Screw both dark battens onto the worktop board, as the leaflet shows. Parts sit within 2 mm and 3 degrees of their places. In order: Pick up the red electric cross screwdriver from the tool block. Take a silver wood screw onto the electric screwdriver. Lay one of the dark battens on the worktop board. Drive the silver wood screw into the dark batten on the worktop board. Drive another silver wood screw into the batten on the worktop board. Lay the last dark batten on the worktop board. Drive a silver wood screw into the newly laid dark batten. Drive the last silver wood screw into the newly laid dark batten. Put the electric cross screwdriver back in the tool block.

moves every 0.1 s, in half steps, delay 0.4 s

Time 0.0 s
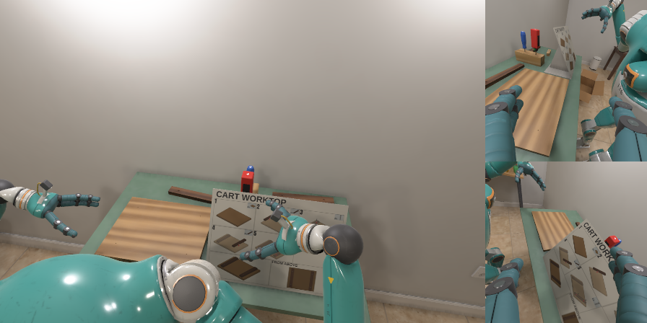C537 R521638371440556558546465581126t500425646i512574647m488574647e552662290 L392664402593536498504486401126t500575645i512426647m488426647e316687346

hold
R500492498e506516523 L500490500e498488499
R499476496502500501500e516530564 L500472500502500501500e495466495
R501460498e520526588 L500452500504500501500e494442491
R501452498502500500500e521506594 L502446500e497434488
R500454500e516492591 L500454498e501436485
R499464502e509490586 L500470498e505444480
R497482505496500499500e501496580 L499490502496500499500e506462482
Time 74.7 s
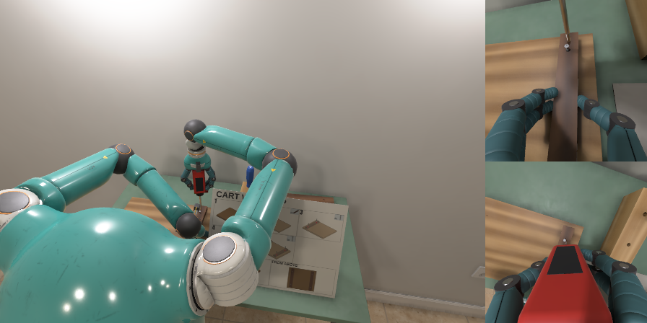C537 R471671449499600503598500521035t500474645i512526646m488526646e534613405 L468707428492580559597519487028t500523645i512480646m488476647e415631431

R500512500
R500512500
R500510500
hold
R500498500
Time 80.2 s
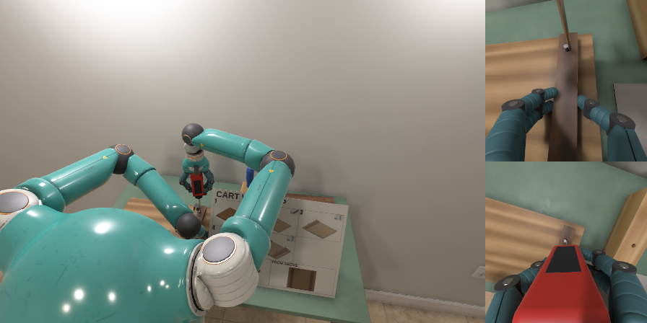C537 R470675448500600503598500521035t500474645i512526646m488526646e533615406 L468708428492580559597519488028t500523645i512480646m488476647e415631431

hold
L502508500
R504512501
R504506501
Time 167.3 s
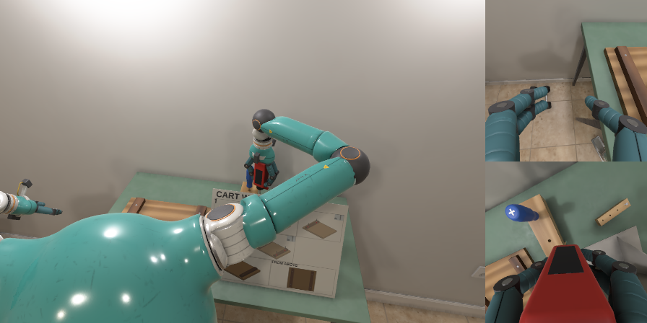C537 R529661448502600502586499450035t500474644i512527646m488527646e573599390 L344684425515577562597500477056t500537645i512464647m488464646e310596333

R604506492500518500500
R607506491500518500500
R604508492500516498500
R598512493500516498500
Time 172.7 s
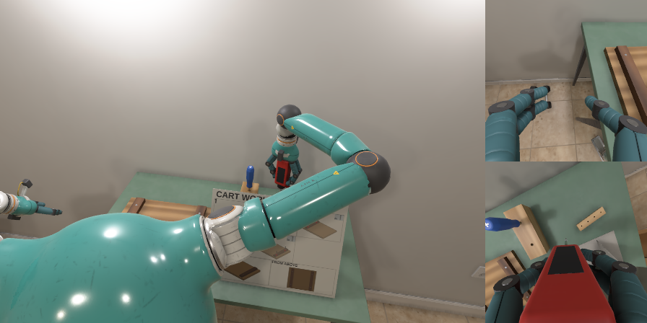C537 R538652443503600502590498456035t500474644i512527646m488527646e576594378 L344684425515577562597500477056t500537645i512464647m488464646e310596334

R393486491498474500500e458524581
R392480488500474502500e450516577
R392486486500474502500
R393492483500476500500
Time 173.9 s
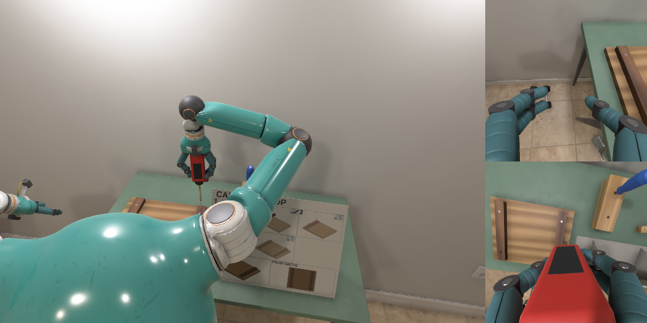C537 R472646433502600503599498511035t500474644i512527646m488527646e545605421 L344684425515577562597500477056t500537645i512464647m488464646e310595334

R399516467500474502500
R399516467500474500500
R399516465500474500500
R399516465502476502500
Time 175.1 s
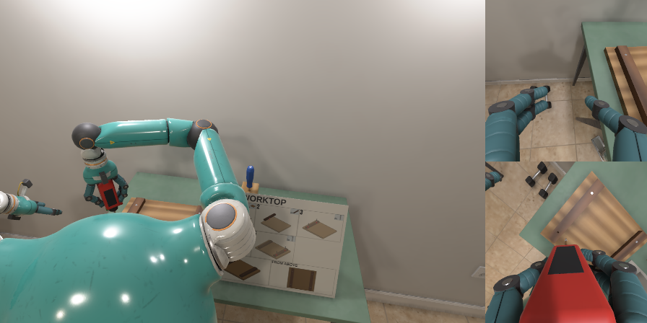C537 R406658412500600503578498563035t500474644i512526646m488527646e480607430 L344684425515577562597500477056t500537645i512464647m488464646e310596334

R500498500
hold
hold
R499500504
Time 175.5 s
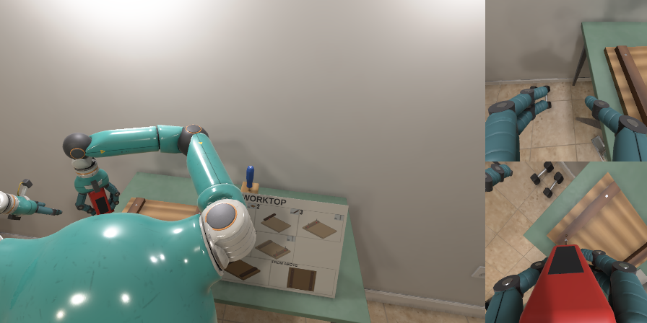C537 R401664410499600503575498566035t500474644i512527646m488527646e474611428 L344684425515577562597500477056t500537645i512464647m488464646e310596334

R499504506
R499506506
R499506506502500500500
R499506504
R499508504
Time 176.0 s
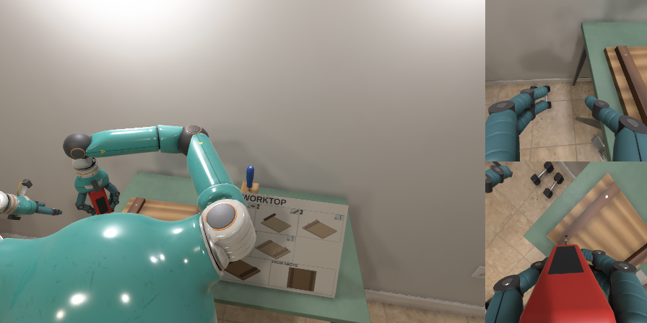C537 R401664411499600503575499566035t500474644i512527646m488527646e474611428 L344684425515577562597500477056t500537645i512464647m488464646e310596333

R500508502
R500508500
R498510500
R498510500
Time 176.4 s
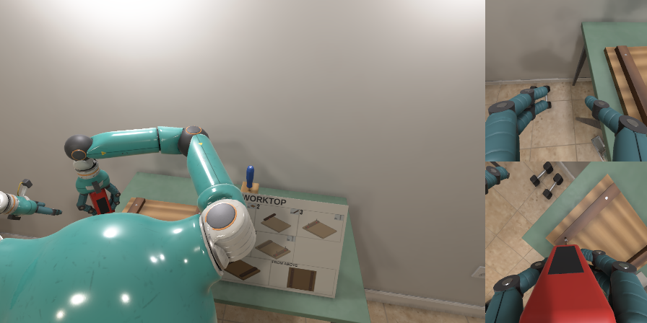C537 R401666412499600504575498566035t500474644i512527646m488527646e474612428 L344684425515577562597500477056t500537645i512464647m488464646e310596333

R500508500
R500508500
R500508500
R500508500
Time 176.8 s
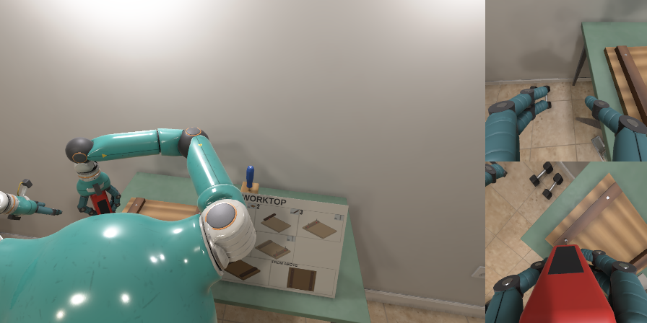C537 R401669412499600504575498566035t500474644i512527646m488527646e474613428 L344684425515577562597500477056t500537645i512464647m488464646e310596333

R500508500
R500508500
R500508500
R500508498
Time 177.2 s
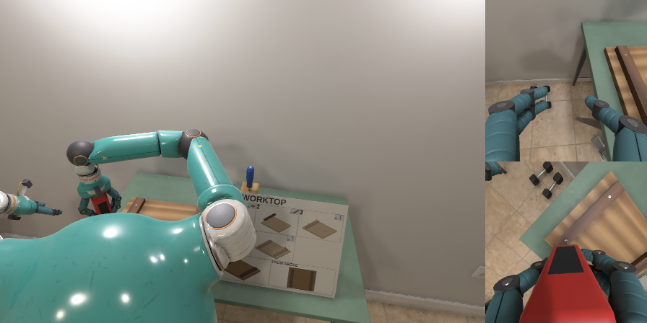C537 R401671412499600504575498566035t500474644i512527646m488527646e474614428 L344684425515577562597500477056t500537645i512464647m488464646e310596333

R500498500
Ri500471489
hold
hold
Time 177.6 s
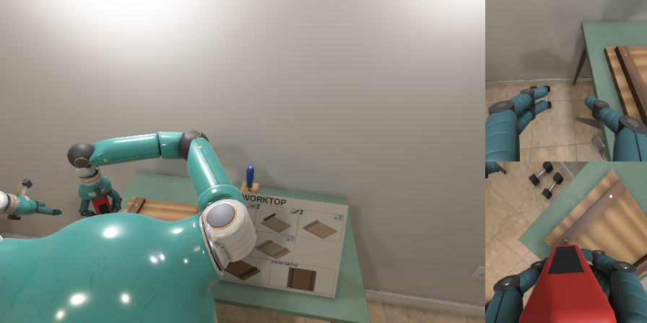C537 R400672412499600504575498566035t500474644i512527646m488527646e474615428 L344684425515577562597500477056t500537645i512464647m488464646e310596333

hold
hold
R500500500
R500504500
R500508500
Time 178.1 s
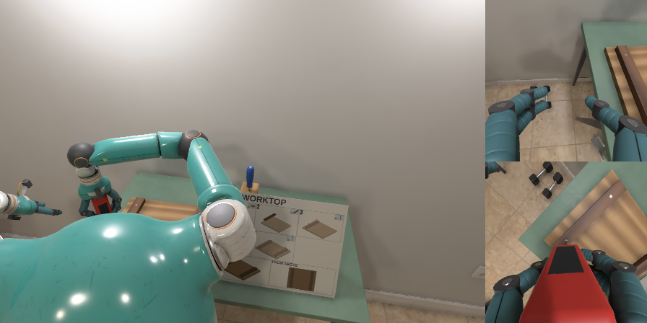C537 R400672412499600504575498566035t500474644i512526646m488527646e474615428 L344684425515577562597500477056t500537645i512464647m488464646e310596333

R502510498
R502512500
hold
R500512500500500500500
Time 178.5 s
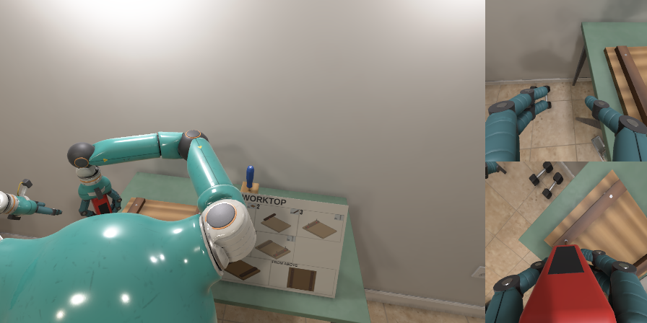C537 R400672412499600504575498566035t500474644i512526646m488527646e474615428 L344684425515577562597500477056t500537645i512464647m488464646e310596333

hold
hold
hold
hold
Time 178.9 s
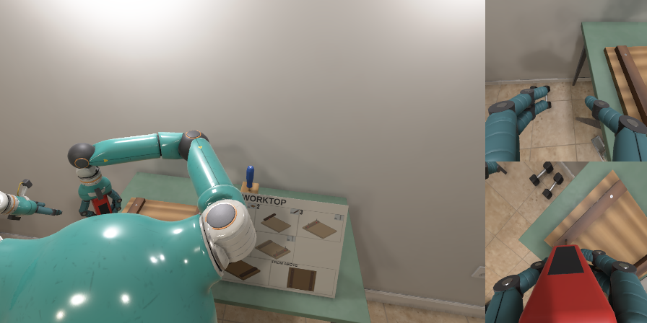C537 R400673412499600504575499566035t500474644i512526646m488527646e474615428 L344684425515577562597500477056t500537645i512464647m488464646e310596334

hold
hold
R502512500
R502516500
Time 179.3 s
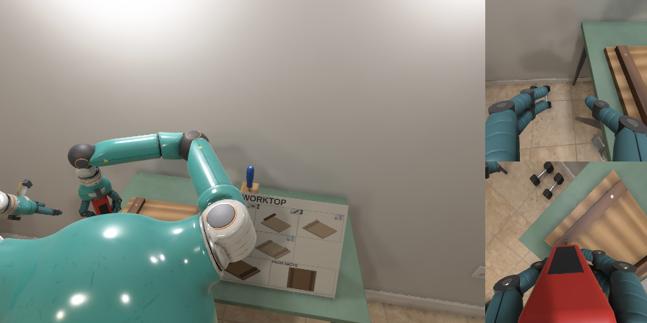C537 R400673412498600504575499566035t500474644i512526646m488527646e474615428 L344684425515577562597500477056t500537645i512464647m488464646e310596334

R502520500
R502520502
R502522502i500472490
hold
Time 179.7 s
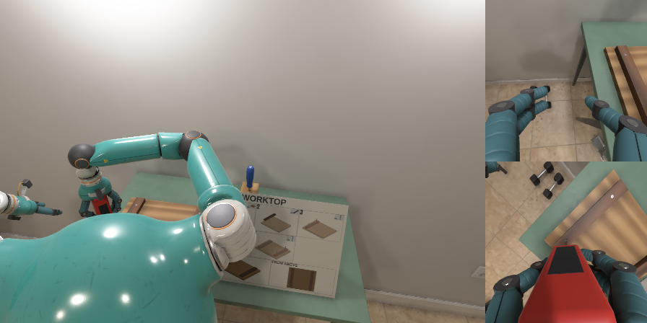C537 R400673412498600504575499566035t500474644i512526646m488527646e474616428 L344684425515577562597500477056t500537645i512464647m488464646e310596334

hold
R502522500
hold
hold
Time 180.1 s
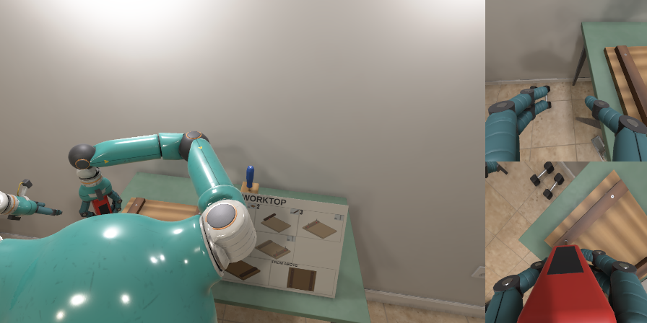C537 R400673412498600504575499566035t500474644i512526646m488527646e474616428 L344684425515577562597500477056t500537645i512464647m488464646e310596334

hold
R502520500
R502522500
hold
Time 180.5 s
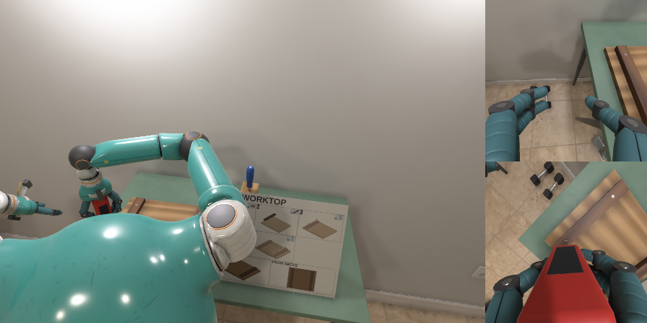C537 R400674412498600504575499567035t500474644i512526646m488527646e474616428 L344684425515577562597500477056t500537645i512464647m488464646e310596334

hold
R502520502
R502522502
hold
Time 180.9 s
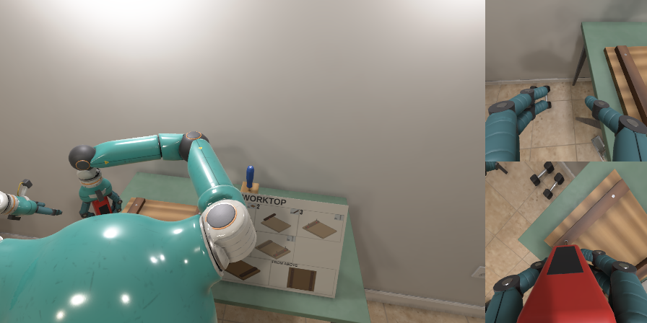C537 R400674412498600504575499567035t500474644i512526646m488527646e474616428 L344684425515577562597500477056t500537645i512464647m488464646e310596334

hold
hold
R502522500
hold
